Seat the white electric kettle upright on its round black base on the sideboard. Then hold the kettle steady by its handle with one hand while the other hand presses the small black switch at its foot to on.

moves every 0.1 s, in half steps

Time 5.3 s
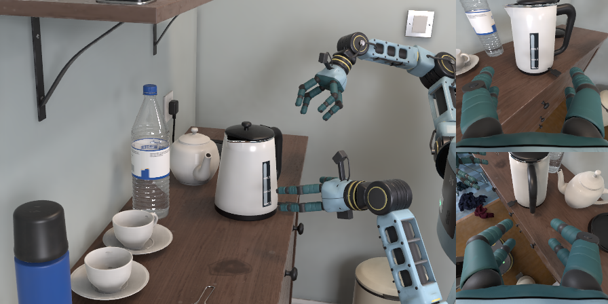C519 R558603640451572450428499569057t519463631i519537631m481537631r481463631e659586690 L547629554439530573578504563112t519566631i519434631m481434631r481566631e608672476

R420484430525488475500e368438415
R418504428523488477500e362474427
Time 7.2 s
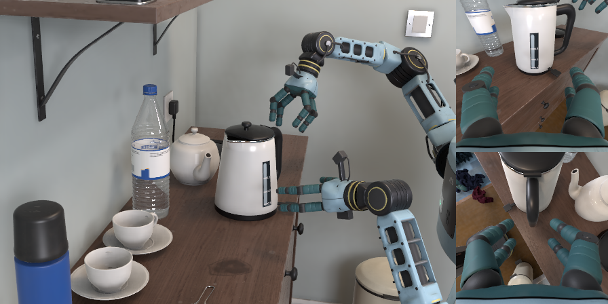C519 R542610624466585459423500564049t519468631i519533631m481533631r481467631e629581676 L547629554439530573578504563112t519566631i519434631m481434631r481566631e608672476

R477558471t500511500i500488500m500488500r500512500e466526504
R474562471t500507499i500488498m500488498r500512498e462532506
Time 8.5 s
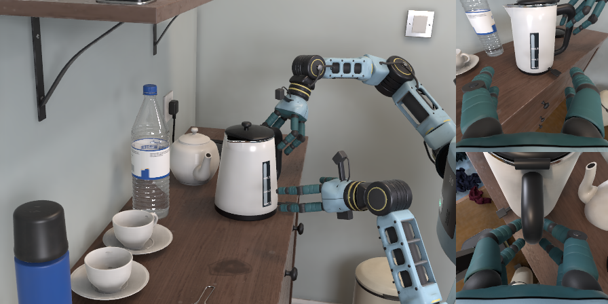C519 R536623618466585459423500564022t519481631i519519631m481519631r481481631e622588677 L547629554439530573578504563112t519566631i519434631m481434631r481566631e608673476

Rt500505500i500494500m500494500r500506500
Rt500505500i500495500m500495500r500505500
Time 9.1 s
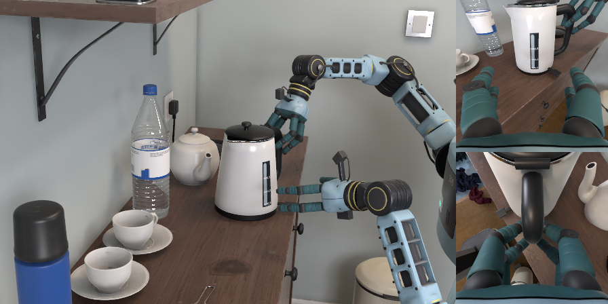C519 R536623618466585459423500564003t519491631i519510632m481515632r481488632e622587677 L547629554439530573578504563112t519566631i519434631m481434631r481566631e608673476

Rt500505500i500494500
Rt500503499i500495498m500493498r500508498
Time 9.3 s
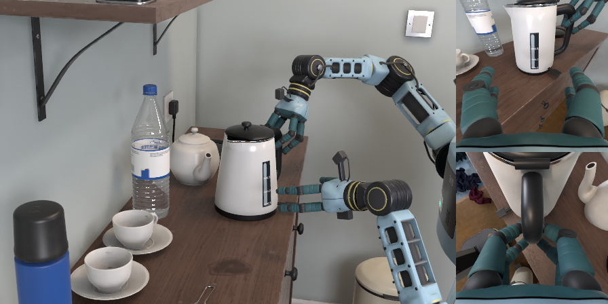C519 R536623618466585459423500564000t519493631i519508632m481515632r481487631e622587677 L547629554439530573578504563112t519566631i519434631m481434631r481566631e608673476

Rt500510494i500482490m500479491r500522490
Rt500516490i500473482m500470484r500531483
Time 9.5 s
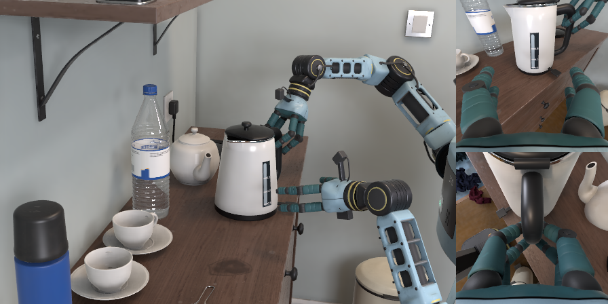C519 R536623618466585459423500564000t519495630i519507631m481512631r481490631e621588677 L547629554439530573578504563112t519566631i519434631m481434631r481566631e608673476

R502496500t500516490r500530482
R502486500t500516491i500473482m500471483r500531481
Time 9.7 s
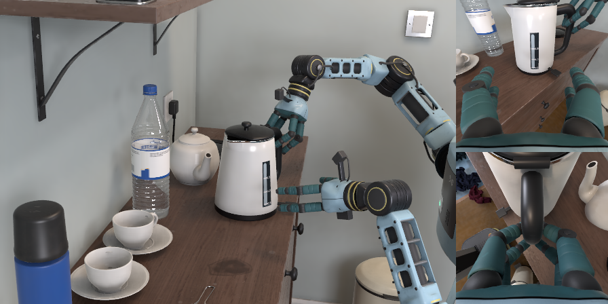C519 R536623618467585460423500564000t519495629i519506630m481511631r481490631e621587677 L547629554439530573578504563112t519566631i519434631m481434631r481566631e608673476

R502472500498500504500t500516490i500473481m500471482
R502450500494500506500t499518489i500470478m500468479r500534477e500500502
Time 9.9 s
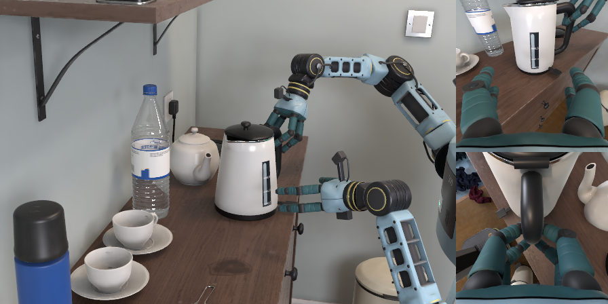C519 R536622618467585460423500564000t519495629i519506630m481511631r481491631e621587676 L546629554439530573578504563112t519566631i519434631m481434631r481566631e608673476

R504434502492500508500t499520487i500467474m500465476r500537474e500502504
R506430502492500508500t499521486i500466473m500464475r500537472e498506504
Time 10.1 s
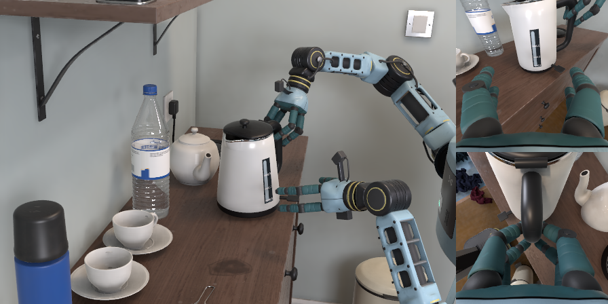C519 R536617618467585459423501564000t519495630i519506631m481512630r481491631e621587676 L547629554439530573578504563112t519566631i519434631m481434631r481566631e608672476

R506426502489500509500r500537473e498508506
R506444502
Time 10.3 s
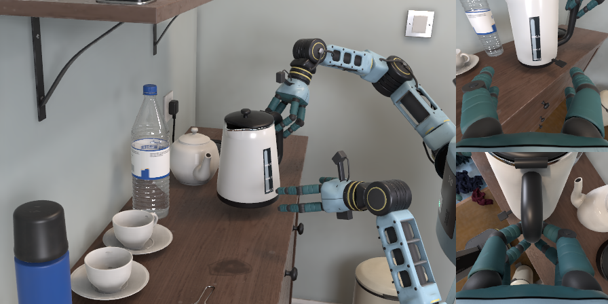C519 R536611618466585459423500564000t519495630i519506631m481512630r481491631e620587675 L547629554439530573578504563112t519566631i519434631m481434631r481566631e608673476

R504466502
hold
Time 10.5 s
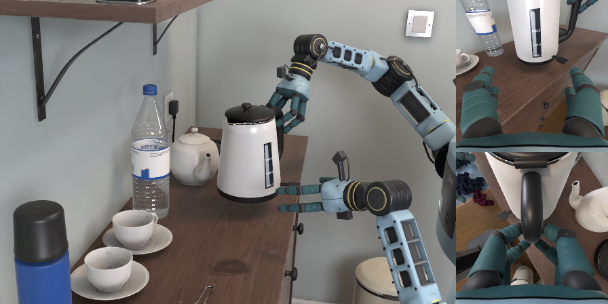C519 R536609618466584458423501564000t519495630i519506631m481512630r481491631e620587675 L547629554439530573578504563112t519566631i519434631m481434631r481566631e608672476

hold
hold
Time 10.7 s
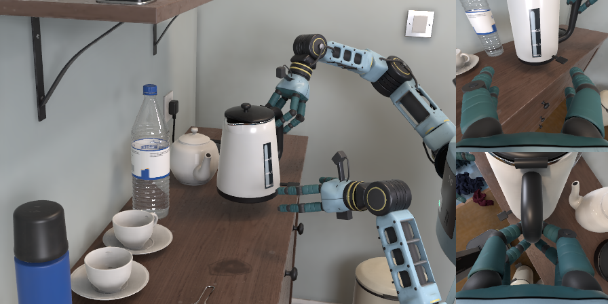C519 R536609618466584458423501564000t519495630i519506631m481512630r481491631e620587675 L547629554439530573578504563112t519566631i519434631m481434631r481566631e608673476

R515488521494506508500 L501496522t500494500i500506500m500506500r500494500
R528486544494512508500 L496494546t500488500i500512500m500512500r500488500
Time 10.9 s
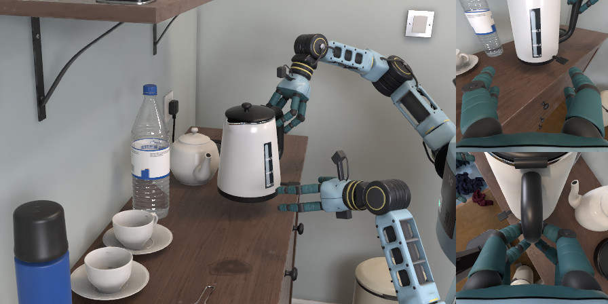C519 R537609620465584459424500565000t519495630i519506631m481512630r481491631e621587675 L546629556439530573578504563110t519563631i519437631m481437631r481563631e607672476

R540484572492520508500 L490492576502498502500t500488500i500512500m500512500r500488500
R549484591492526508500 L487492593504498502500t500489500i500511500m500511500r500489500e433488549
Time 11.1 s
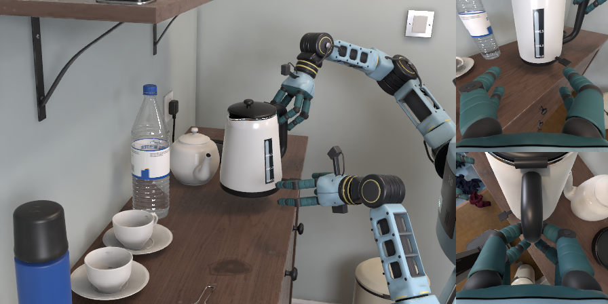C519 R540609626462584461429500570000t519495630i519506631m481512630r481491631e625587679 L545628563439530573577504563093t519554631i519445631m481445631r481555631e603670478

R555484605492530508500 L486490609t500489500i500511500m500511500r500489500e422492572
R554484613492532508500 L484490619504498502500t500489500i500511500m500511500r500489500e421494590
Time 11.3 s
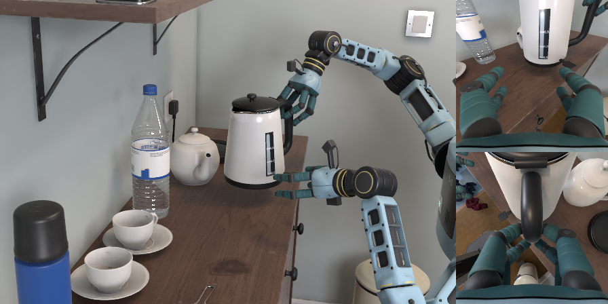C519 R545608636458584465435500576000t519495630i519506631m481512630r481491631e631588685 L543628573438529573577503564080t519547631i519451631m481451631r481549631e596670483

R548484619492536508500 L484488623504498502500t500489500i500511500m500511500r500489500e427492600
R538484622492536508500 L483488625504498502500t500489500i500511500m500511500r500489500
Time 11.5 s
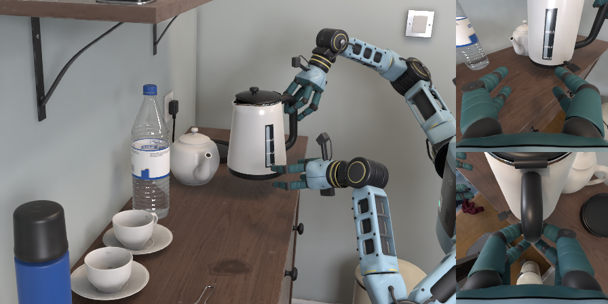C519 R548607646454583469444501583000t519495630i519506631m481512630r481491631e638590690 L541627584438528573576503564068t519541631i519457631m481457631r481543631e590669492

R521486625494538508500 L483490625506498502500t500496500i500510500m500510500r500490500
R505486624494538508500e534536532 L481492625t500495500i500504500m500504500r500496500
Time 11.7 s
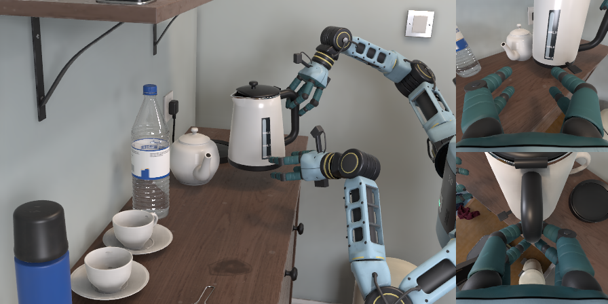C519 R550607658451583473454501589000t519495630i519506631m481512630r481491631e643592693 L539626595437527573576502565058t519537631i519463631m481463631r481537631e584668501

R482488621496536508500e513526519 L482492623506498502500t500499500i500500499m500500499r500500499
R458490614496534508500 L480494623t500494499i500507499m500507499r500493499
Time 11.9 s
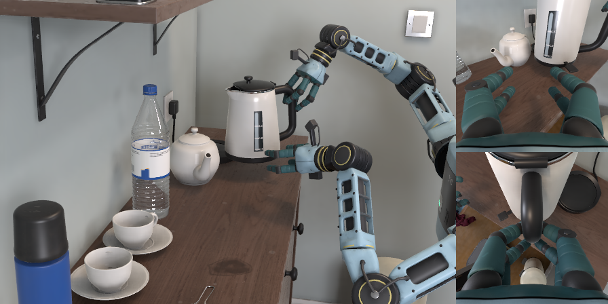C519 R548607669449583478464502593000t519495630i519506631m481512630r481491631e644595695 L537626606437526573576502565057t519536631i519463631m481463631r481537631e581666511

R433492601497532510500 L476498621504498502500t500499500i500503500m500503500r500497500
R417492588497528510500 L474502619504498502500t500494499i500509499m500509499r500491499e491484600
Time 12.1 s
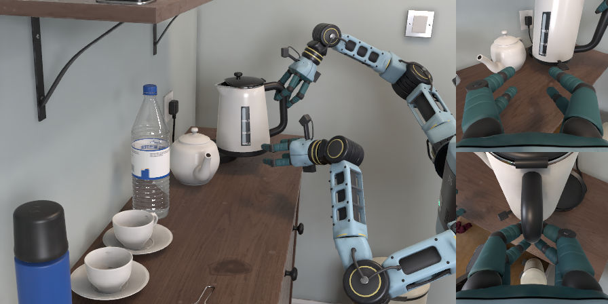C519 R541607678447583483473503596000t519495630i519506631m481512630r481491631e641594693 L534626617436526572575501566051t519533631i519467631m481467631r481533631e579664519

R408492579499526510500 L470504619t500501500i500499500m500499500r500501500
R406494575499524512500 L468508616506500502500
